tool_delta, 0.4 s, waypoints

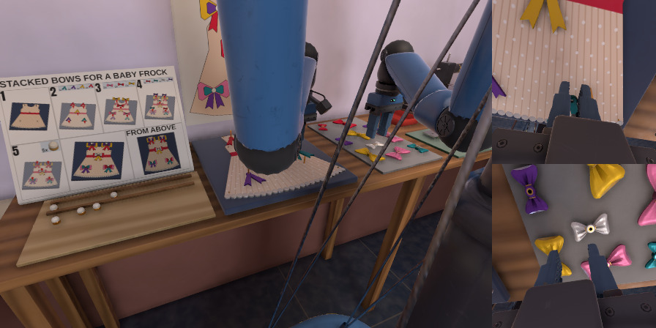R 403 328 759, 0 100 0, 92 0 39, 37. L 129 321 657, 0 100 -1, 93 0 38, 14. Base. Camera 389, 0 50 87, 100 1 0

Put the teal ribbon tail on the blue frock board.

R500499500 L501504499499499502486 B500500500
